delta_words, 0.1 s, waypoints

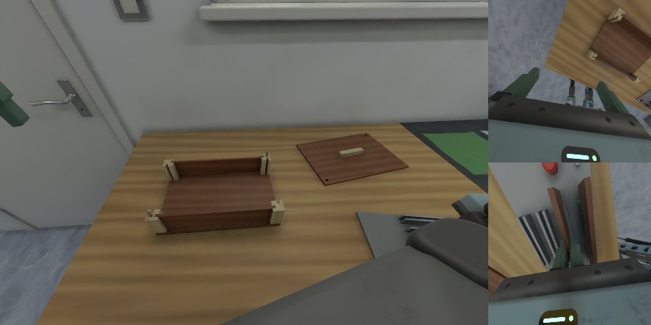R 494 431 161, -1 100 -1, -8 -1 -100, 5. L -335 110 173, 0 100 0, 95 0 31, 110. Base. Head -18 45. Camera 484, 0 71 71, 100 0 0

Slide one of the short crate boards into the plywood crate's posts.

R up 70 ccw 1 close 5 L right 0 B501500500 E498499
